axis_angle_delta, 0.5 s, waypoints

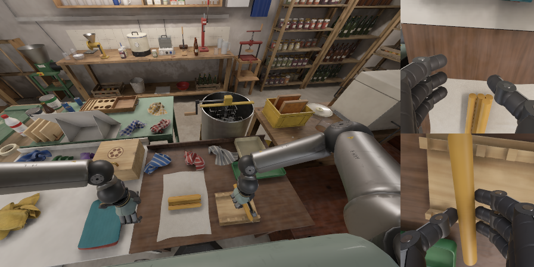R 334 -249 78, 2 -15 -99, -17 97 -15, 18, tips 0 -19 144, 23 17 146, 0 17 146, -23 16 146. L 332 264 134, 0 0 -100, 100 -1 0, 49, tips 0 34 145, 23 -33 147, 0 -33 147, -23 -33 147. Base. Camera 135 -8 816, 68 -8 -73, -11 -99 0

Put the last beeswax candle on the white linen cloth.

right position: 1.3 14.4 1.5; rotation: -0.12 -0.13 0.98 34.3; gripper: 0.4; thumb: 0.0 1.0 -0.3; index: 0.0 -0.4 -0.2; middle: 0.0 -0.6 -0.2; ring: 0.0 -0.6 -0.2
left position: 0.0 0.1 0.0; gripper: 5.0; thumb: 0.0 0.0 0.0; index: 0.0 0.0 0.0; middle: 0.0 0.0 0.0; ring: 0.0 0.0 0.0
base: 0.0 0.0 0.0
